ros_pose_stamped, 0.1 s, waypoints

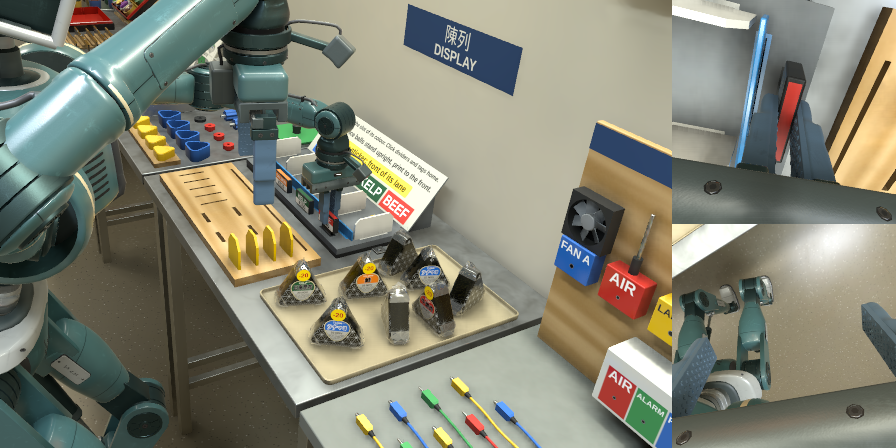R 324 -330 412, 0 0 -100, 0 -100 0, 110. L 548 159 57, 0 0 -100, -96 -26 0, 11. Base. Camera 229 -979 725, 24 83 -50, 97 -25 7
right_pose: {position: {x: 0.3242, y: -0.3305, z: 0.4124}, orientation: {x: -1.000, y: 0.000, z: 0.000, w: 0.000}}
right_gripper: {position: 0.1100}
left_pose: {position: {x: 0.5481, y: 0.1594, z: 0.0566}, orientation: {x: -0.795, y: 0.606, z: 0.000, w: 0.000}}
left_gripper: {position: 0.0107}
base: {forward: 0.0000, left: 0.0000, turn_left: 0.000}

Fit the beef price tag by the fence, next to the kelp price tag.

right_pose: {position: {x: 0.3242, y: -0.3306, z: 0.4124}, orientation: {x: -1.000, y: 0.000, z: 0.000, w: 0.000}}
left_pose: {position: {x: 0.5478, y: 0.1595, z: 0.0378}, orientation: {x: -0.797, y: 0.605, z: 0.004, w: 0.001}}
left_gripper: {position: 0.0000}
base: {forward: 0.0001, left: -0.0001, turn_left: 0.000}
